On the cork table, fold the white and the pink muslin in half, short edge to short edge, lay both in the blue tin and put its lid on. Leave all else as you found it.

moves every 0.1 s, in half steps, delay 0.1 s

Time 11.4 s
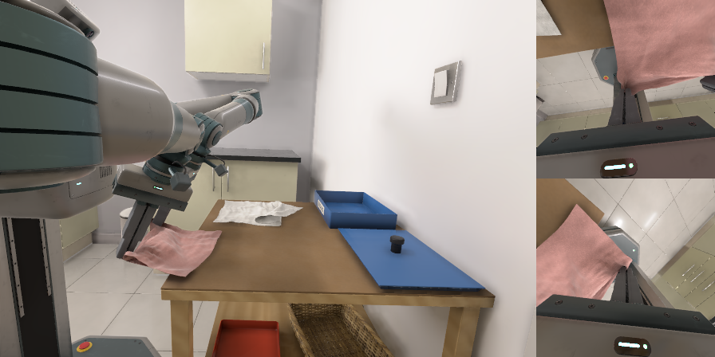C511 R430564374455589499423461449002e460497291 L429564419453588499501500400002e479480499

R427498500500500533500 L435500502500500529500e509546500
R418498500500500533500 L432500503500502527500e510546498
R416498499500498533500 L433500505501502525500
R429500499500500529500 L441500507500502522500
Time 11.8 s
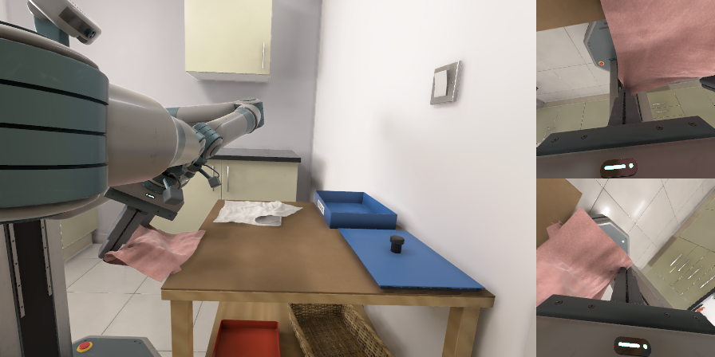C511 R421564374442582499430450450002e460500291 L419564419440580499502500400002e480488499

R445498500499498524500 L459500507501502516500
hold
R490498502501500507500
hold
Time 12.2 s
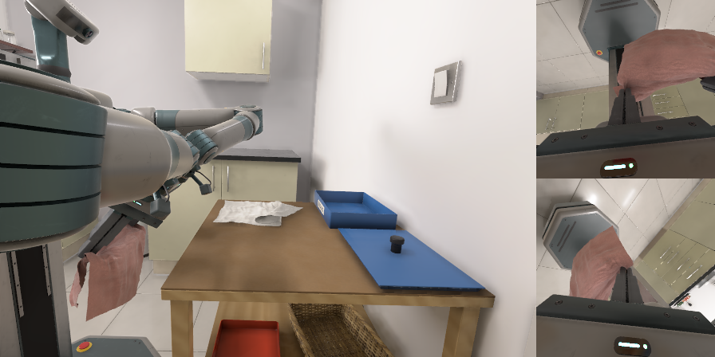C511 R413564374433574499436442449002e460505291 L412564420433574500501500400002e481494499

R502500501
hold
L497498501
hold
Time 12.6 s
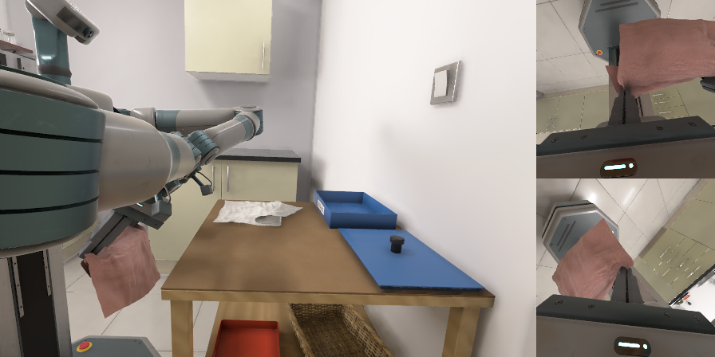C511 R413564374433574500436442449002e460506290 L413564419433574500501500400002e481494499

hold
hold
hold
hold
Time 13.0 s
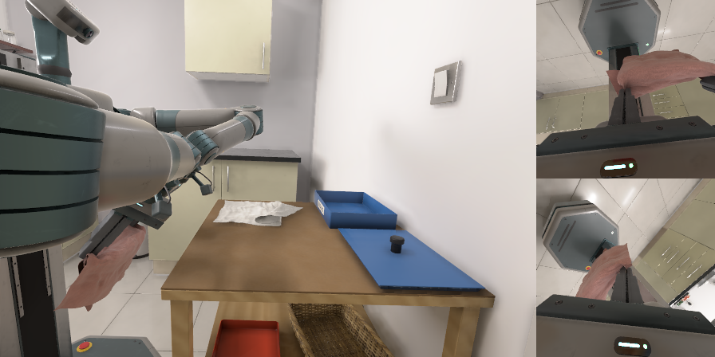C511 R413564374433574500436442449002e460506290 L413564419433574500501500400002e481494498

hold
hold
hold
hold
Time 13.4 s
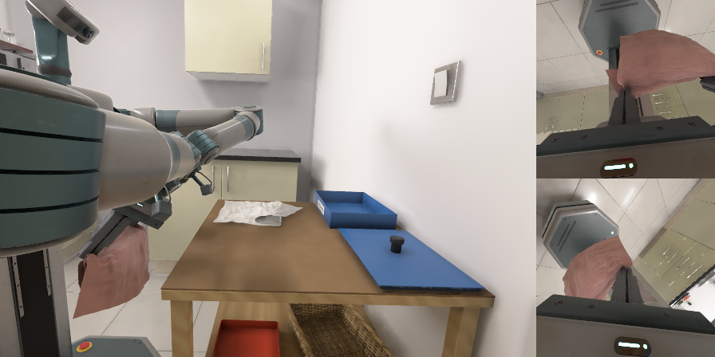C511 R413564374433574500436442449002e460506290 L413564419433574500501500400002e481494498

hold
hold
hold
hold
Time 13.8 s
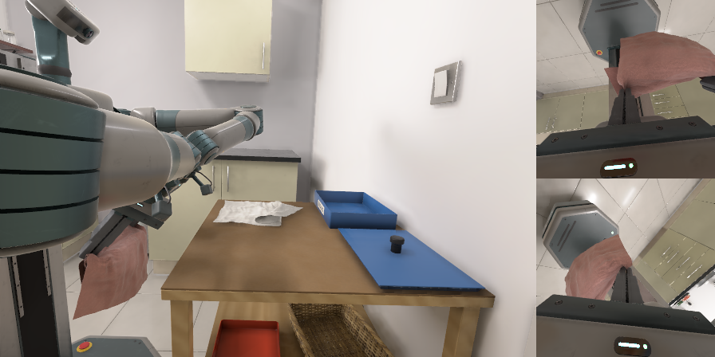C511 R413564374433574500436442449002e460506290 L413564419433574500501500400002e481494498

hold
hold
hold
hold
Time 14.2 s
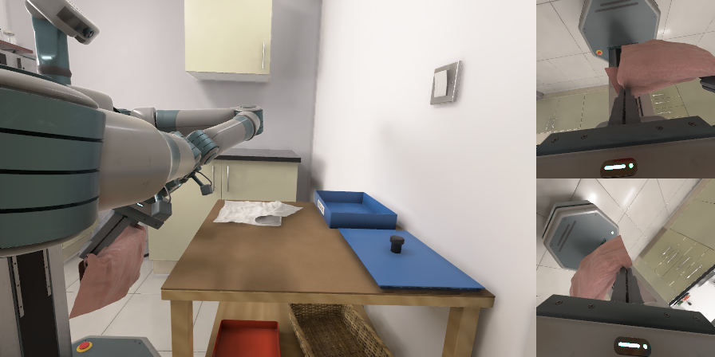C511 R413564374433574499436442449002e460506290 L413564419433574500501500400002e481494498

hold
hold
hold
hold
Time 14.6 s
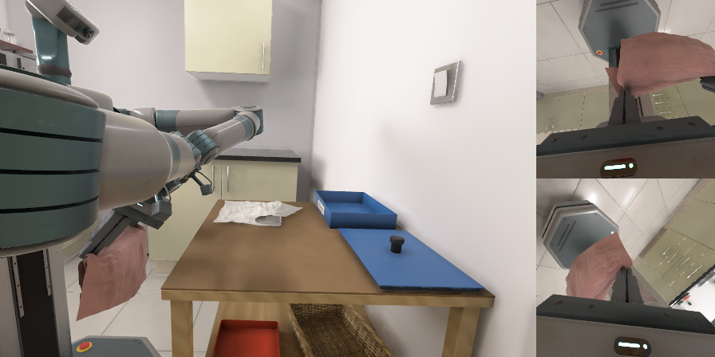C511 R413564374433574499436442449002e460506290 L413564419433574500501500400002e481494498

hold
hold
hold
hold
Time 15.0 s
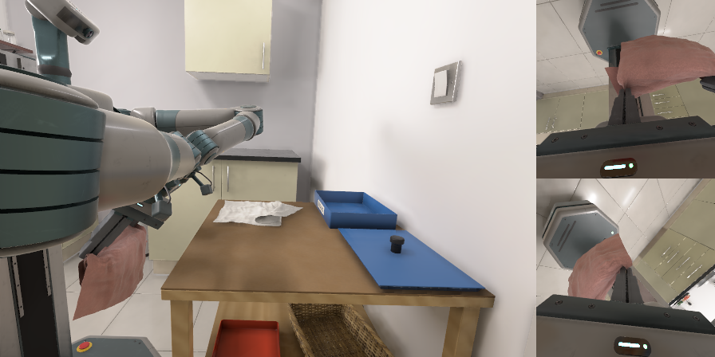C511 R413564374433574499436442449002e460506290 L413564419433574500501500400002e481494498

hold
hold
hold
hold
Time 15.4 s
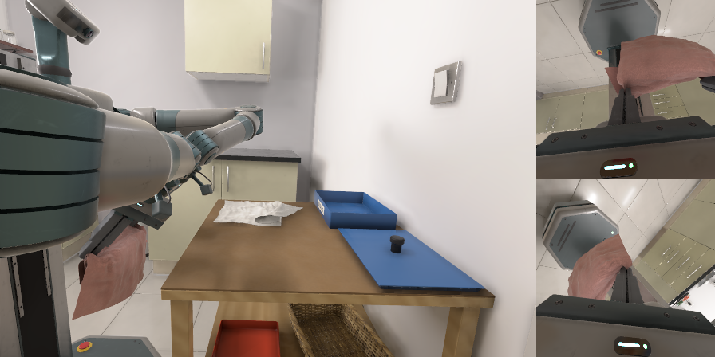C511 R413564374433574500436442449002e460506290 L413564419433574500501500400002e481494498

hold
R500494500505492498500 L501494503
R504488500512484497500 L505488503499500497500
R507482499518476495500 L508482502500500496500
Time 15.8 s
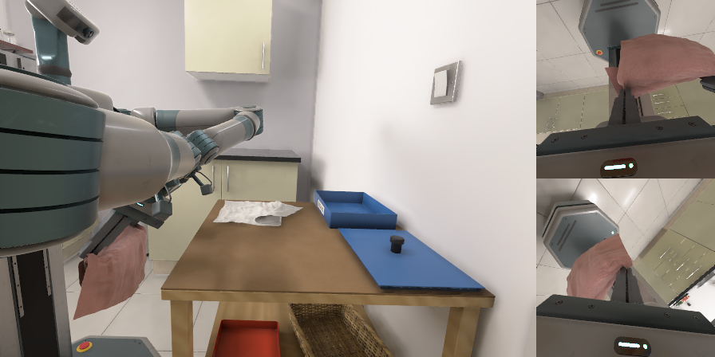C511 R414564374433575499437443447002e460506290 L413564419433574500501500400002e481494498

R510480498520472494500 L510480503501500494500
R510478498522470495500 L508480502501500494500
R510480498522468495500 L510480503501500494500
R510480498522468495500e503490499 L510480503499500493500
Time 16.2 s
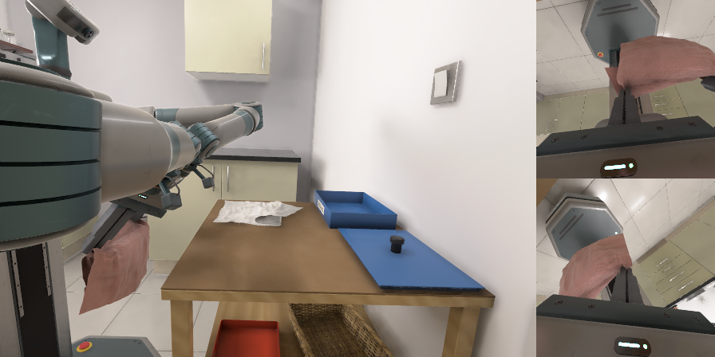C511 R415561373436577498445453431002e460505290 L415561419436576500501501400002e481490499

R510480498522468495500 L511478501499500493500
R510478498522470495500 L509478500499500493500
R508478497522470495500 L508480502501500494500
R510478498523470493500 L510480503501500494500
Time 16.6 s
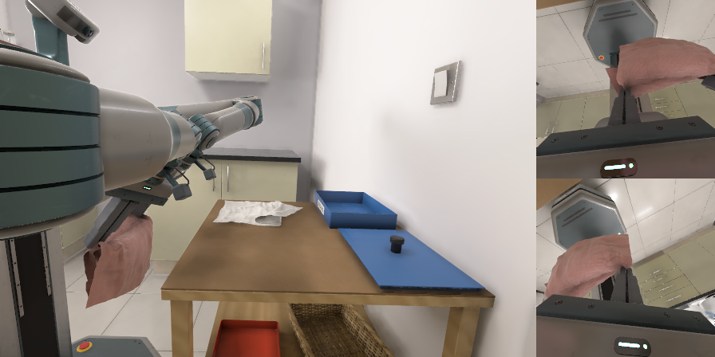C511 R417558373439579497458464416002e460503290 L417557419439579500501500400002e480486499

R510478498523468493500 L510480503501500494500
R510480498522468495500 L511478501501500494500
R510480498522470495500 L511478501499500493500
R510480498522470495500 L511480501499500493500
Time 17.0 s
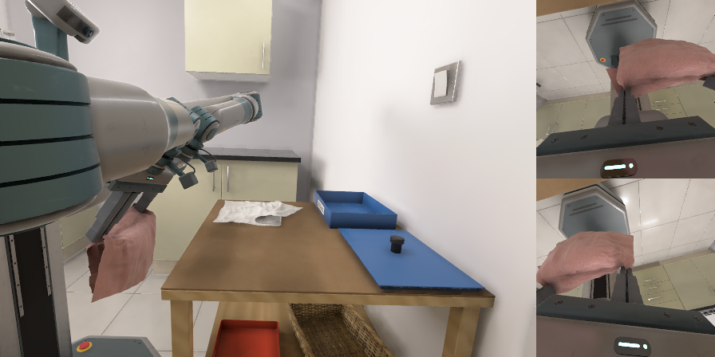C511 R419554372442581497474478406002e459503290 L419554419442581500501501400002e479482500

R510478498523470493500 L510480503
R510478498522468495500e495494491 L510480503501500494500
R512480497521470493500 L513480502500500491500
R529488499518474486500 L529488500501500485500
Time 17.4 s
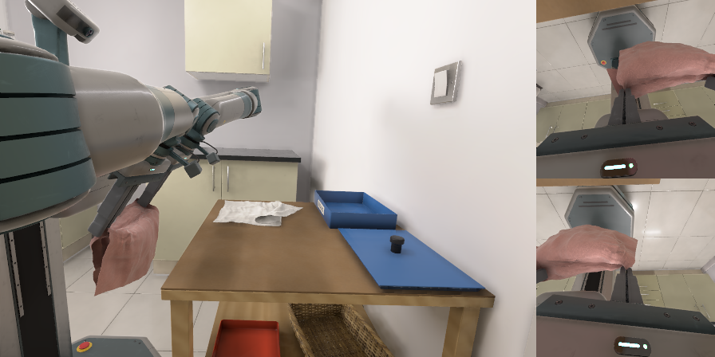C511 R421551371445584498491492401002e458502289 L421550419445583500501500400002e478478500

R547500500513482477500 L546500502501500476500
R567512503508488469500 L567512503500500467500
R579522502505494462500 L580522505500502462500
R588532502502498459500e497492501 L589532505499502460500
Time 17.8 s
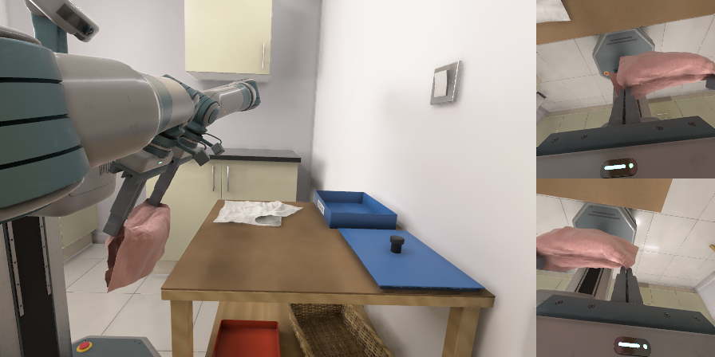C511 R430551371457590500501500400002e457501288 L430551419457590500501500400002e477472500

R594538503500500458500 L594540503500500458500e488472492
R600542504500500458500 L598544503500500458500e491476491
R605542504501500461500 L605544504501500461500e495482491
R612540503500500467500 L612540503500500467500e500498496
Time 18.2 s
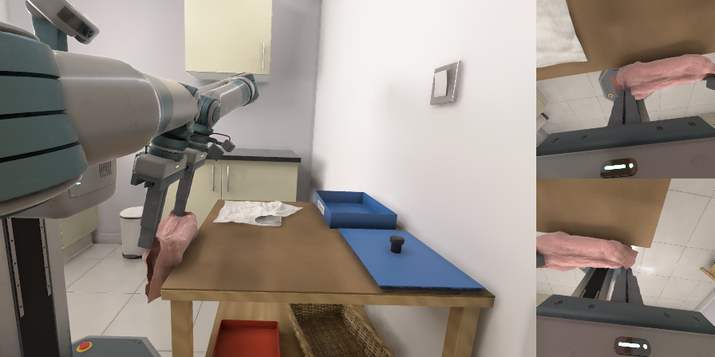C511 R446558371479598500501500400002e457500288 L446558420479598500501500400002e475467499

R621534503500500473500 L621534503500500473500e503510504
R629524504501500480500 L629524504501500480500e505518509
R633516504500500487500 L632516506500500487500e506524510
R635510505501500489500 L635510505500500491500e508528506
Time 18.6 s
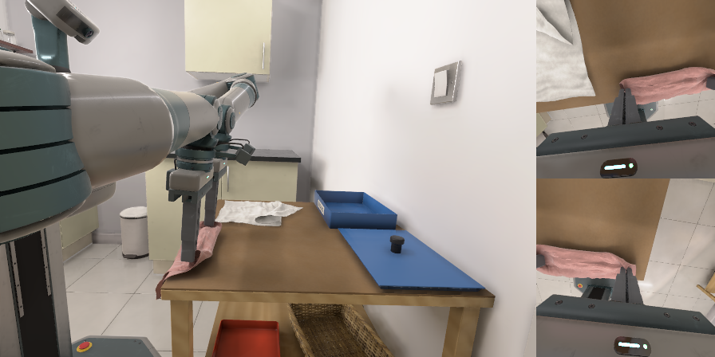C511 R467564371493600500501500400002e458504288 L467564420493600500501500400002e475468499

R636508503500500491500 L635508505500500491500e510530503
R638508504500500491500 L635508505e512532494
R636508503499500493500 L635508505499500493500e512532488
R631508505499500493500 L630508503501500494500e513534482
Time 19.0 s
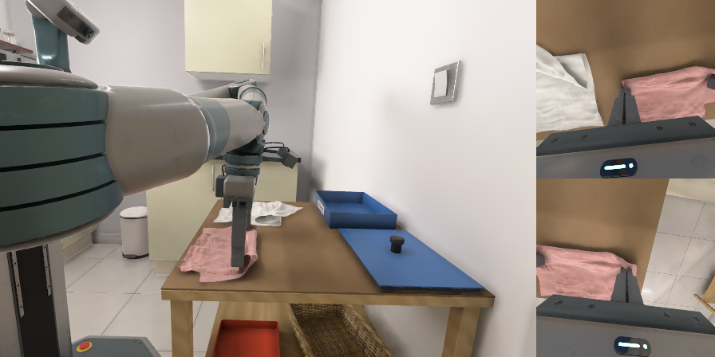C511 R490565372497600500501500400002e461505292 L490565420497600500501500400002e477472500

R622508505 L621508503501500494500e514534476
R605506504 L605506504e513530473
R585506503502500496532 L586506501499500497532e510524474
R554504504 L553504501499500497500e507518481
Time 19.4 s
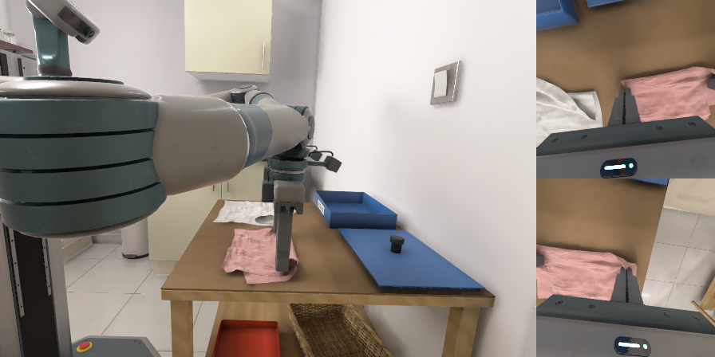C511 R511567372499600500501500400004e466505299 L510567420499600501501501400003e479477497

L524502501
hold
hold
hold
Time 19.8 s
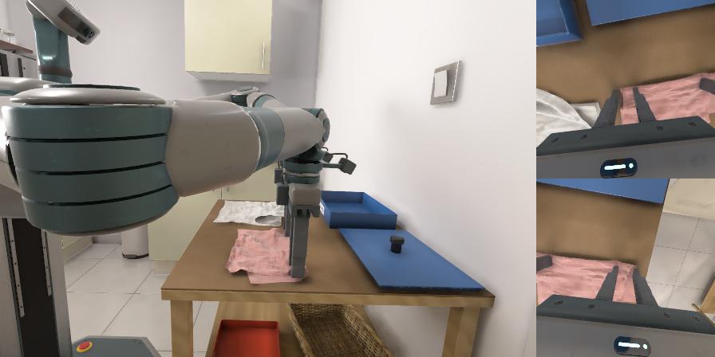C511 R516567372500600500501500400034e468506302 L515568420499600500501500400034e479479495

hold
R488498501498502499507 L488498501498500499507
R479498501 L477498502
R476504499 L474502503
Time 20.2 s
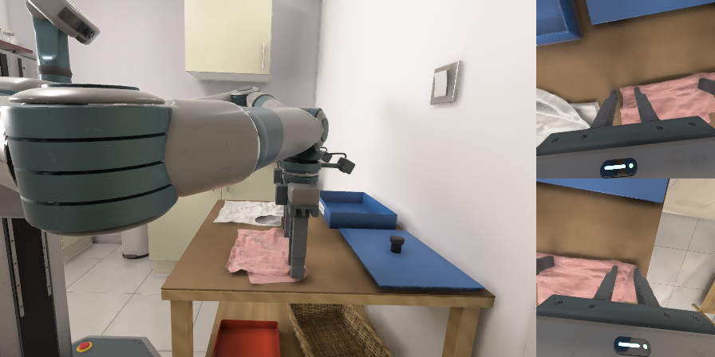C511 R515568372500600500501500400041e468506302 L515568420500600500501500400041e479479495

R480508499 L481506502
R488508501 L490508502
R495504502
hold
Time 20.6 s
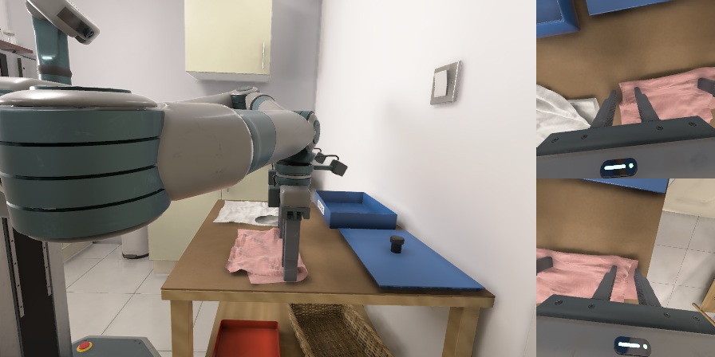C511 R512569372500600500501500400041e467507300 L512569420500600500501500400041e479479496

R496498503500500500487 L497498501500500500486
hold
hold
R499498502 L498498499
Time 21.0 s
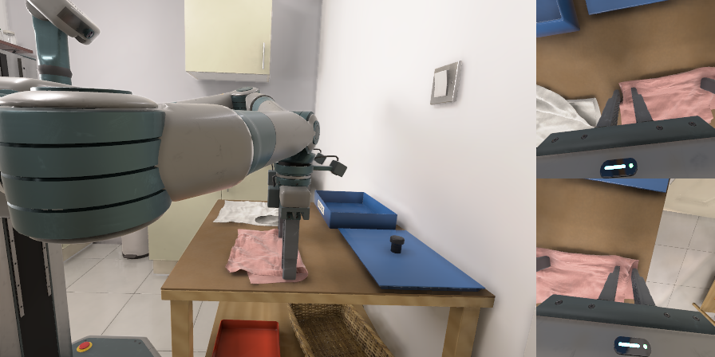C511 R512569372500600500501500400028e467507300 L512569420500600500501500400027e479479496

R499498502500500500486 L497498501500500500487
L497498501
R498498504500500500493 L497498501500500500493
R498498504500500500493 L498498499498500499493
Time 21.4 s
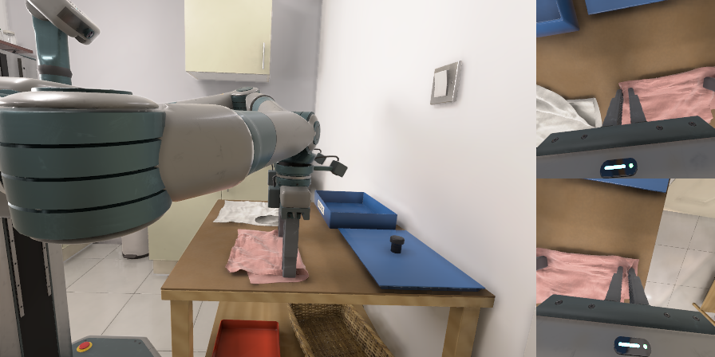C511 R512569372500600500501500400004e467507300 L512569420500600500501500400004e479479496

R498498504500500500495 L498498499498500499495
hold
hold
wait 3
R490472502 L490474502
